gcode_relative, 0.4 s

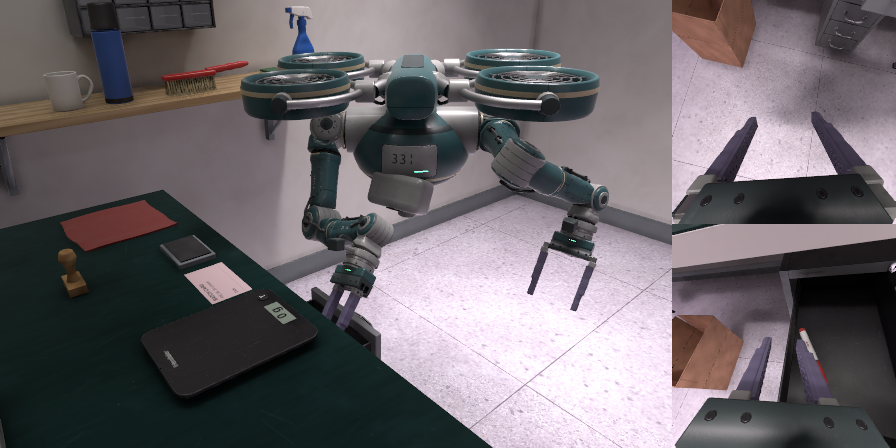R 481 -138 117, 69 -34 -64, -61 -75 -27, 36. L 262 316 89, 41 -30 -86, -47 -88 9, 80. Camera 1268 18 715, -90 -15 -42, -15 99 -3

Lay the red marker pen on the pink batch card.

T1 G91 G1 X-2.9 Y-34.6 Z-40.4 A-5.6 B7.2 C6.3 S36.2
